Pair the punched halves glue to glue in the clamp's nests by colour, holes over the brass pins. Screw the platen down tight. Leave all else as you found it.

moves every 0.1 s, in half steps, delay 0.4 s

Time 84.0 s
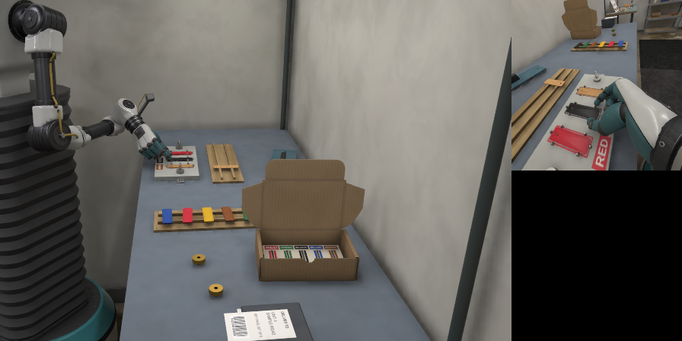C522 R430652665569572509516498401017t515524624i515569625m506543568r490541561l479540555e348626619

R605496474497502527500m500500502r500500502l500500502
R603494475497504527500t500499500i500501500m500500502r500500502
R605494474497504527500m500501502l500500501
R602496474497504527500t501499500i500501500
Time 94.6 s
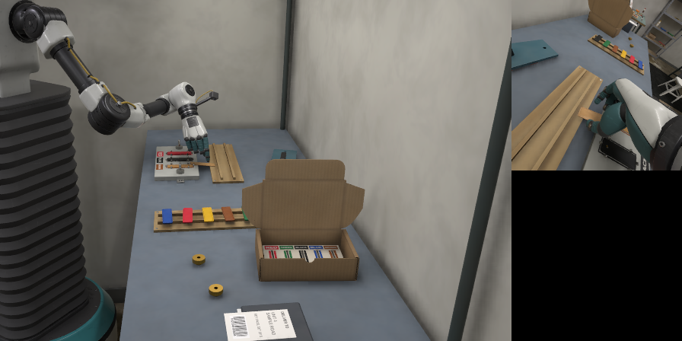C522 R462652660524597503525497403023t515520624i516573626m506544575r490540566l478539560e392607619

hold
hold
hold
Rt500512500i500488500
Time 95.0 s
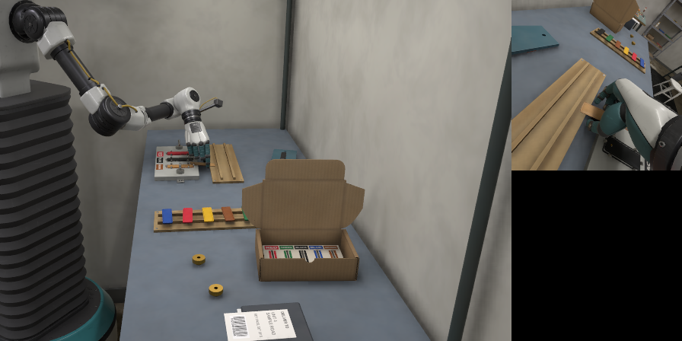C522 R462658660516599501525497403023t515520624i516573626m506544575r490540566l478539560e390610624

Rt500505499i500496499m500500499r500500499l500500499
Rt500504500i500496500m499500500r499500500l501500500
Ri500499500
Rt500504499i500494499m500500499r500500499
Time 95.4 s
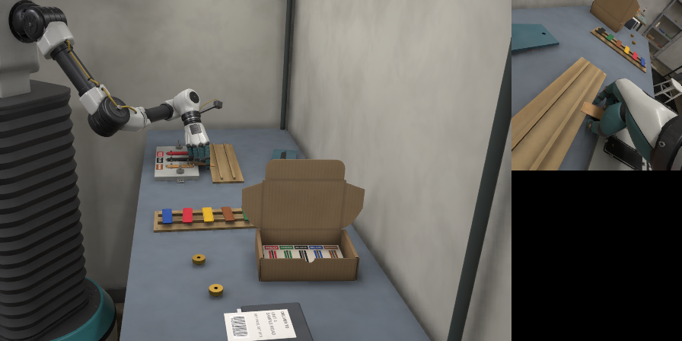C522 R462659660516599501525497403023t515520624i516573626m506544575r490540566l478539560e390610624

Rt501508498i501489497m501500497r500500497l500500497
Rt500499500i499500500m501500500r501500500l500499500
Rt500503500i500497500
Rt501508499i501493499m500500498r500501498l500501499
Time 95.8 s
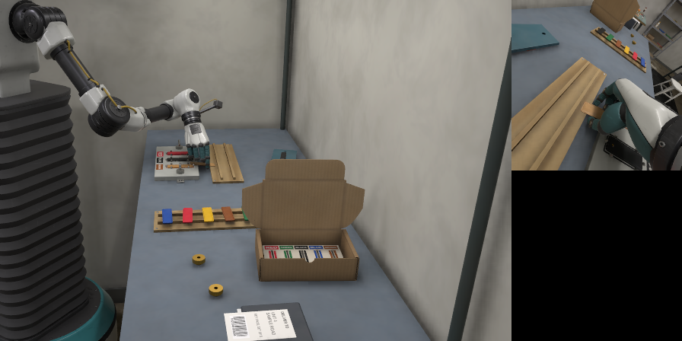C522 R462659660516599501525497403013t515527624i516566625m506543574r490540566l479539560e390610624

Ri501492498r500500497l501500497
Rt500509498i501491497l501501497
Ri501494499m500500497r500500497l501501498
Rt500503499m500500497l500500498
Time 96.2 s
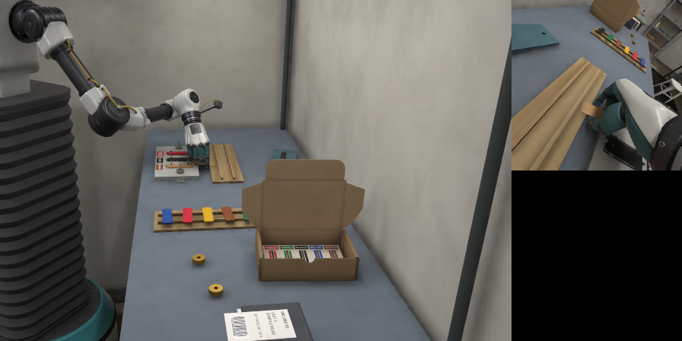C522 R462659660516599501525497403011t515527624i515565626m507543573r491540565l479539559e390610624

Rt500495502i499506502m499500504r500500504l500499504
Rt500500501i499501500m499500504r500500503l500499503
Rt500496502i499505502m500500502l500500502
Rt500494501i499507501m500500502r499500502l500500501
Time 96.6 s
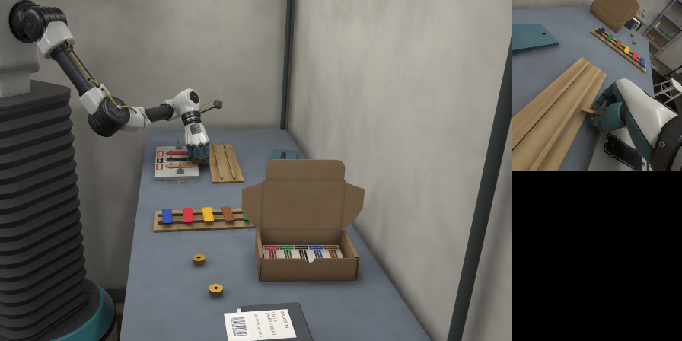C522 R462659660516599501525497403000t515536622i517556624m507544569r490540561l479540555e390610624

Rt500485501i499515501
Rt500482500i500518500
Rt500486500i500515500
Rt500492500
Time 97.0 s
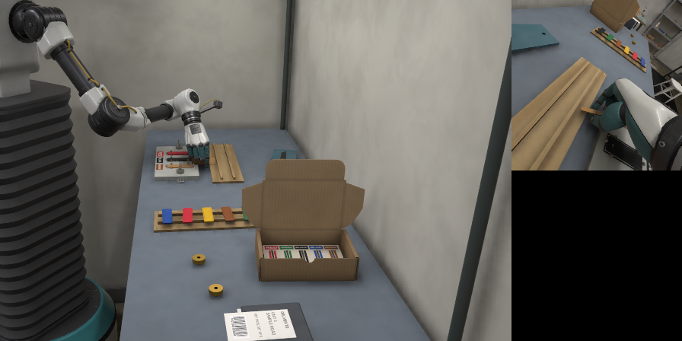C522 R462659660516599501525497403005t515532624i516561625m506543572r490540565l479539558e390610624

hold
hold
hold
hold
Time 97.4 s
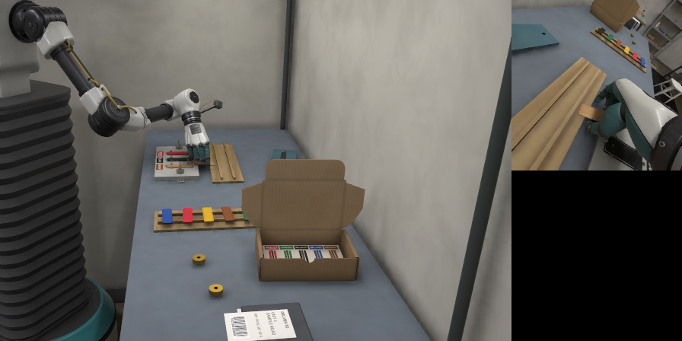C522 R462659660516599501525497403032t515515625i515580626m506543574r490540566l479539559e390610624

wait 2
R496484497
R496474497
R497466495
R497468495
R497478495
hold
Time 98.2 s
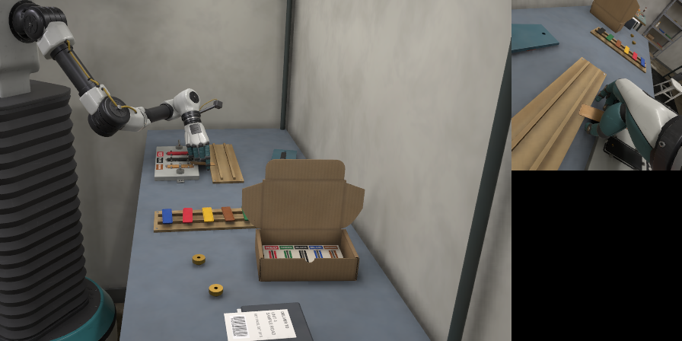C522 R462657660516599501525497403033t515513625i515580626m506543574r490540566l479539559e391609623

hold
hold
Rt500497500i500504500
Rt500490501i500512501
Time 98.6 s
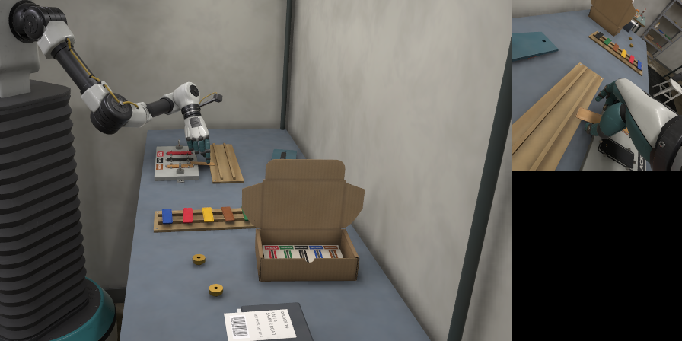C522 R462653660517599501525497403033t515513625i515580626m506543574r490540566l479539559e393607621

Rt500481500i500518500
Rt500479498i500517498
Rt500484497i500513497
Rt500492498
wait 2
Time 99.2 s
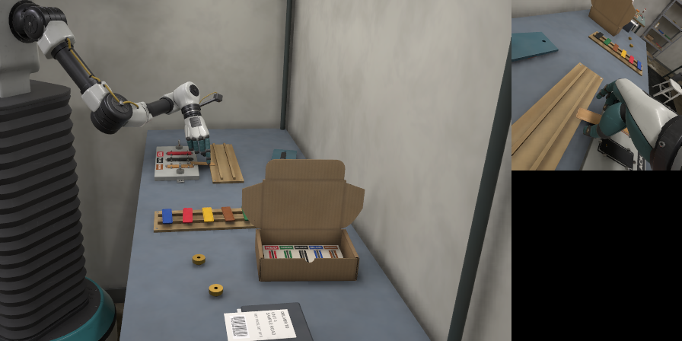C522 R462653660516599501525497403055t515499625i515596626m506543574r490540566l479539559e393607621

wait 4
R494498497501498502500t500506502i500495502
R492502498503496501500t500508502i500491502
R492502498503496501500t500512503i500487503m500500498r500501498l500501499
R492502498503494501500t500511500i500489500m500500501r501500500l500500501
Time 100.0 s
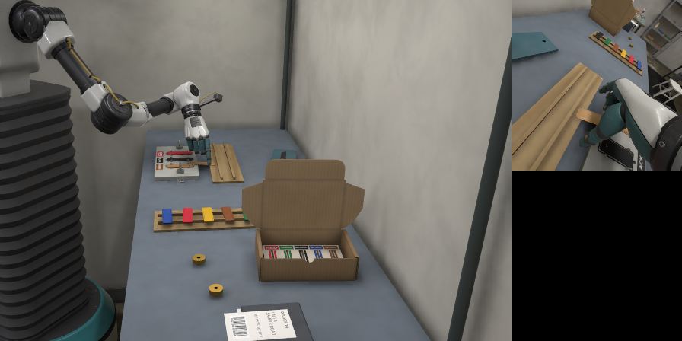C522 R462653660516599501525497403071t515488623i515605624m506543574r490540566l479539559e393607621

R492502498503494501500t500509498i500490494m500500501l500500501
R491504496503494501500t500506495i500492491r500500501
Rt500506491i501489483
Rt500511484i501490487
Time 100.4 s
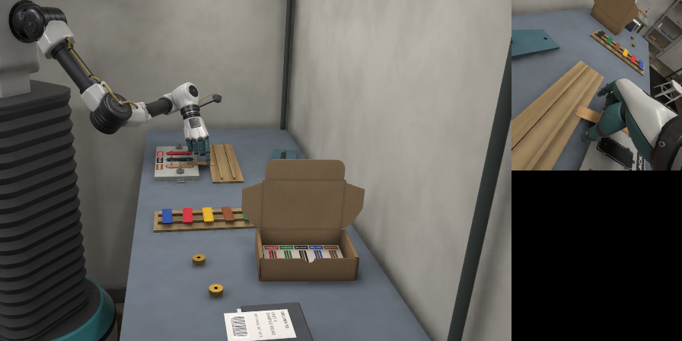C522 R461654661515599503528499404053t515500626i515592626m506543573r490540565l478539559e393607620

Rt501510485i501492491
Rt500508491i500498498
Rt500503497i500499500
Rt500502499i500499500
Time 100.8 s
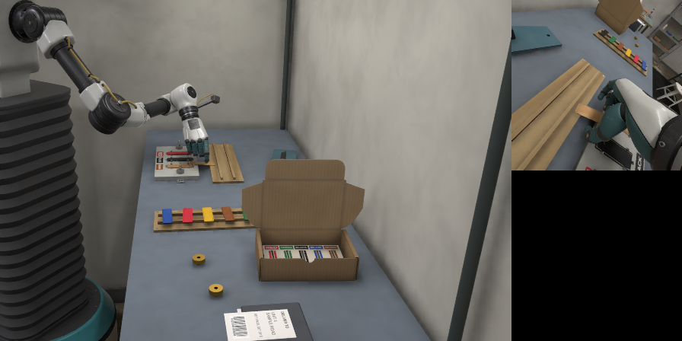C522 R460655661514599505531500405038t515508619i516579613m506543575r490540566l478539560e392606618

Rt500504499i500497499m500500498r500500499l500500498
Rt500501499i500498499m500500499r500500499l500500499
Ri500501500m500501500r500500501
Rm500500501r500500501l501500501
Rt501500500i500501500
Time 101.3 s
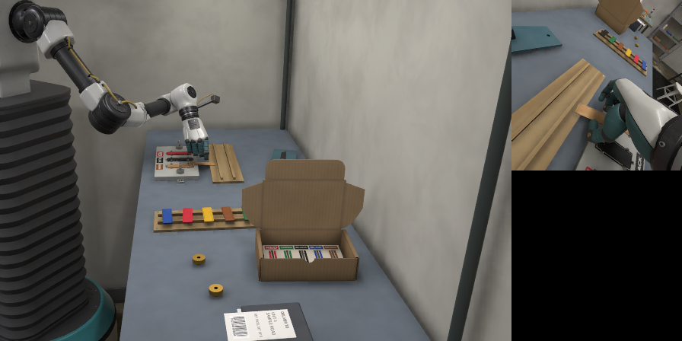C522 R460655661514599505531500405026t516518607i516575608m506543575r490540566l478539560e392606618

hold
hold
R496510497
R496522497
R496528497t499500500
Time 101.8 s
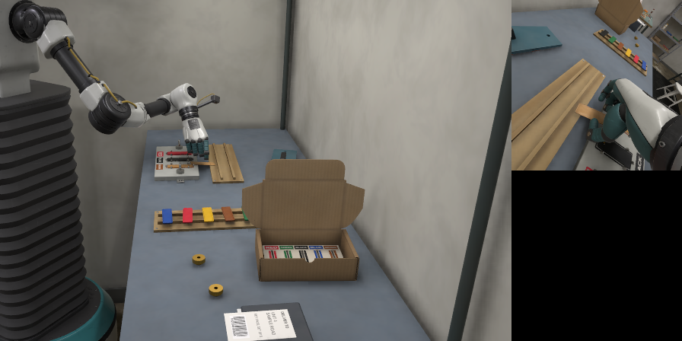C522 R460655661514599505530500405024t517520606i516574607m506543574r490540566l479539560e392606618

R496522497
R496518497
R495510496
R495506496
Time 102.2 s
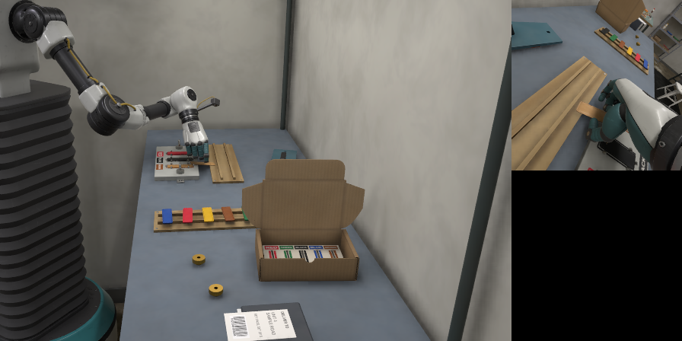C522 R460658661514599505530500405024t517520606i517574607m506543574r490540566l479539560e391608619

hold
R498498496
hold
hold
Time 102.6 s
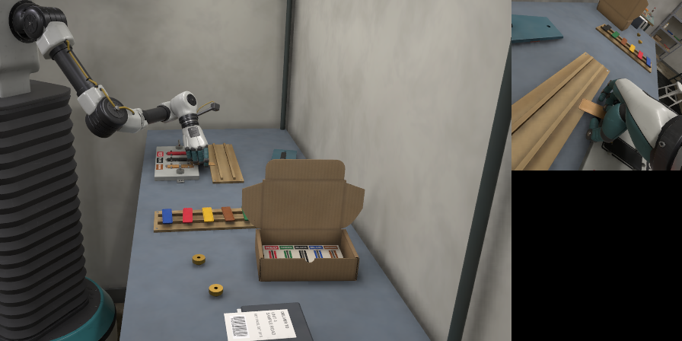C522 R460662661514599505531500405024t516520606i517574607m506543574r490540566l479539560e389610621

Rt501511500i501489500
hold
Rt501509500i501488500
Rt501506500i501495500
Rt500495500i500499499r500500499l500500499
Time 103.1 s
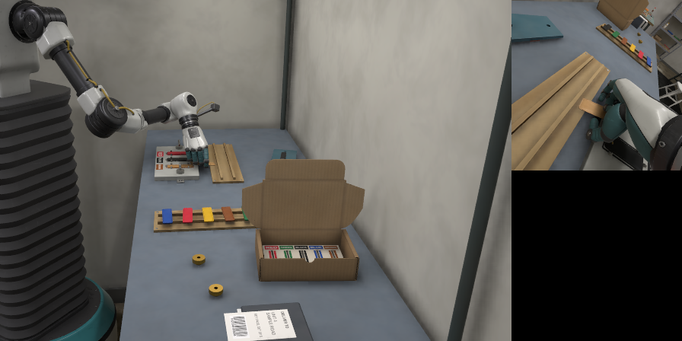C522 R460662661514599505531500405024t516520606i517574607m506543574r490540566l479539560e389610621

Rt500497499i501497498m500500497r500500497l500500498
Rl500500497
Rt500503499i501495499m500500497r500500497
R496496497m500500497r500500497l501501497
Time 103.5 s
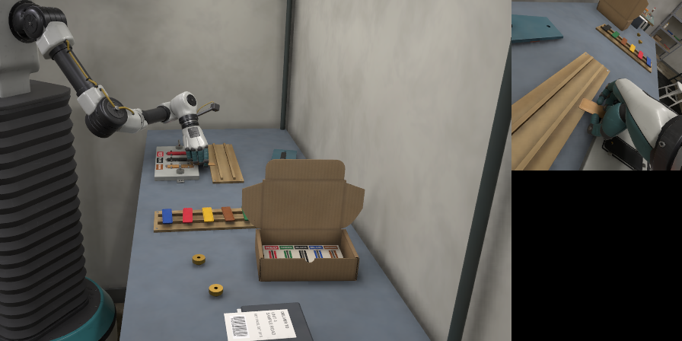C522 R460662661515599505531500405010t517529607i518565608m506543574r490540566l479539560e389610621

Rm500500497r500500497
Ri500496499m500500497r500500497l501501498
Rm500500497r500500497l500500498
R498492496m500500497
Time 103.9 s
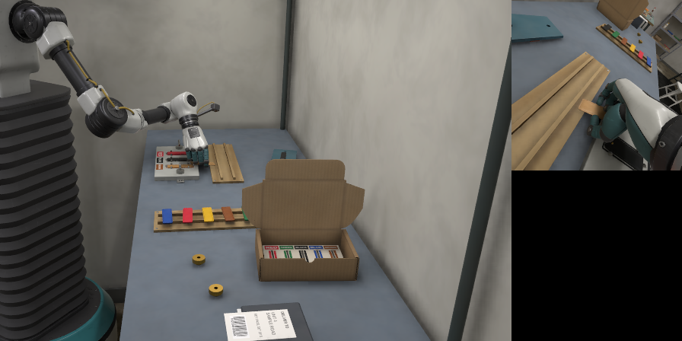C522 R460662661515599505531500405011t517527606i518563607m506543570r490540563l479539556e389610621

R497484495
R497478495m500501498r500501499l500501499
R495476496
R496468497
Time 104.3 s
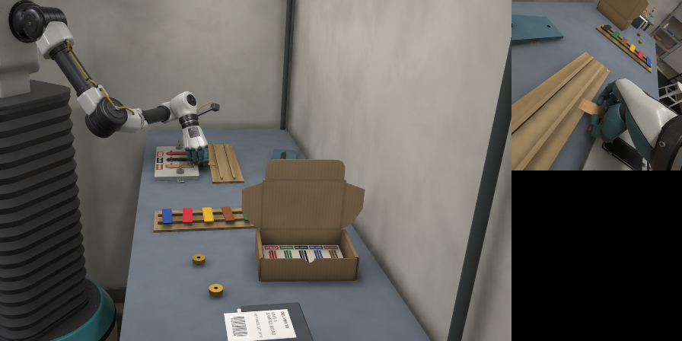C522 R460662661515599505531500405011t517527607i518563608m506543567r490540560l479540554e389610621

R496462497r499501499
R498472496
R497486495
hold
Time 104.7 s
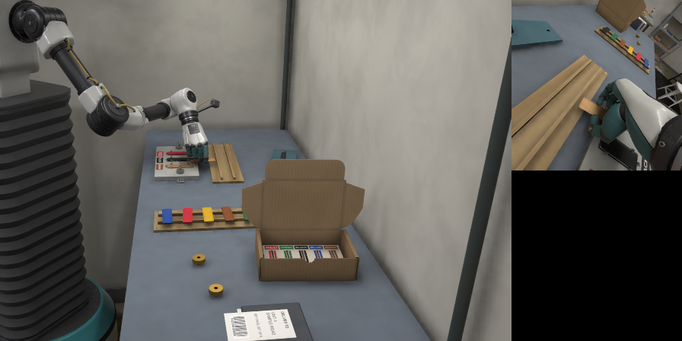C522 R460658661515599505531500405011t517527607i518562608m506544565r490541558l479541553e390608620

hold
hold
R533498502501510502500
R567502509499518503500
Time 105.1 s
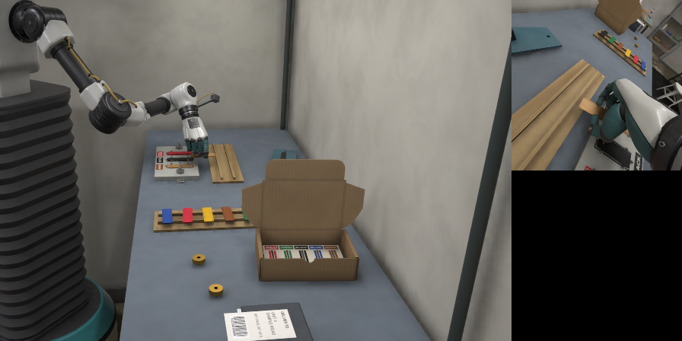C522 R460654661515599505530500405011t517527607i518562608m506544565r490542558l478541552e393606618

R578506514500520504500
R563514511499516503500
R534518504500510500500
R507522501
R495516496
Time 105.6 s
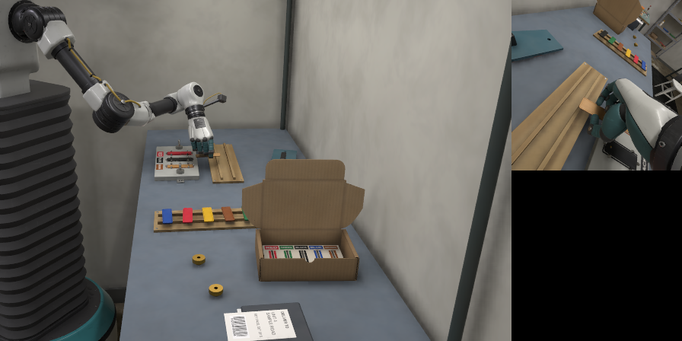C522 R469654662513599503523500403011t517527607i518562608m506544565r490542558l478541552e396608631

R494512497
R496506497500500500500t500501500i500499500
Rt500499500i500501500
Rt500496501i500503500
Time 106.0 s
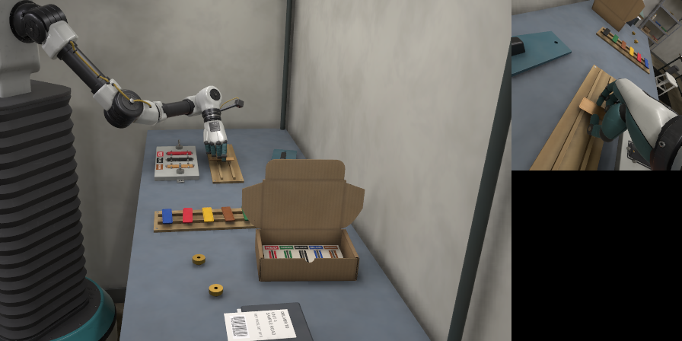C522 R476659664512599503517501401011t517527607i518562608m506544565r490542558l478541552e397608640

Rt499494500i499506500
Rt499491500i499512500m500499504r500500503l500499502
Rt499494500i499510500m500500506r500500504l501498503
R495496496m500500506r500499503l501497503
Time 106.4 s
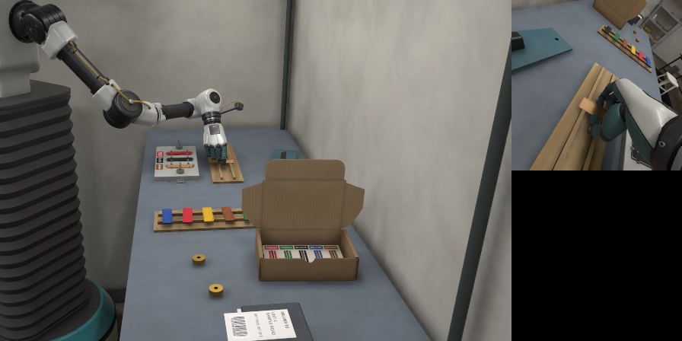C522 R476660664512599503517501402012t517527607i518563608m506544565r490542558l478541552e396609640

Rm500500505r500500502l501499504
Rt500500499m500500504r500500502
Rr500500502l500501503
Rr500500502l500500502
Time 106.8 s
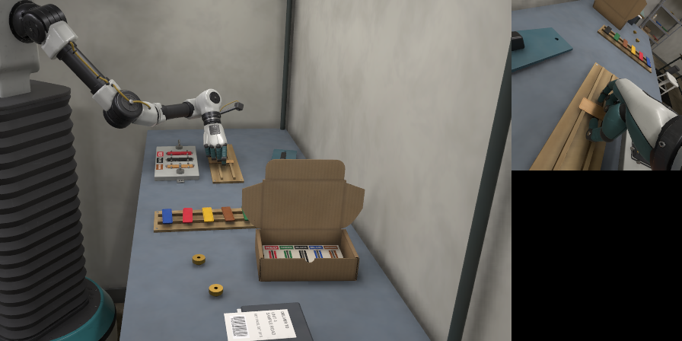C522 R476660664512599503517501402026t516518607i517574608m506544569r490541561l479539555e396609640

Rr500500502
Rr500500502
hold
Rr500499501
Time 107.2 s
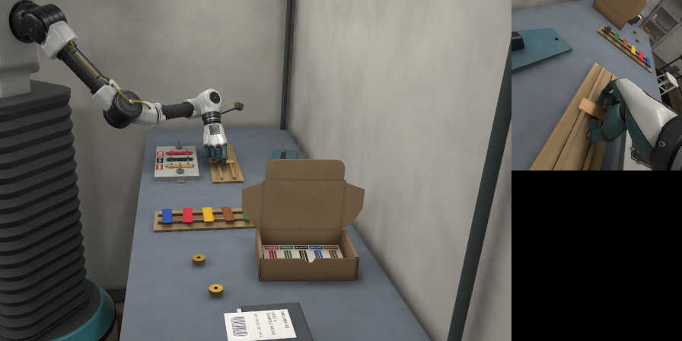C522 R476660664512599503517501402026t516518606i517575608m506544574r490541564l478539559e396609640

R495486496
R495466496
R495448496
R495442496
R495452496
hold
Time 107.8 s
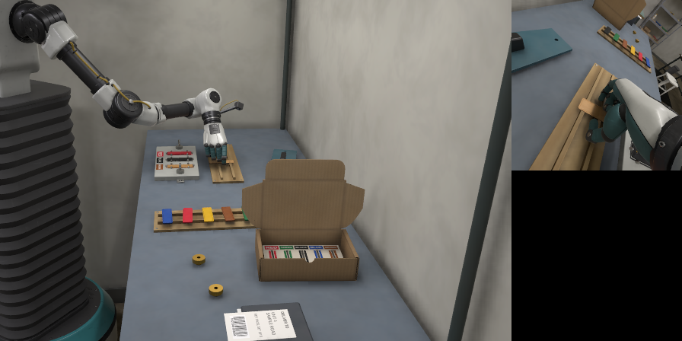C522 R476658664512599503517500402026t516518606i517575608m506544574r490540566l478539559e397608639

R496492497
hold
hold
hold
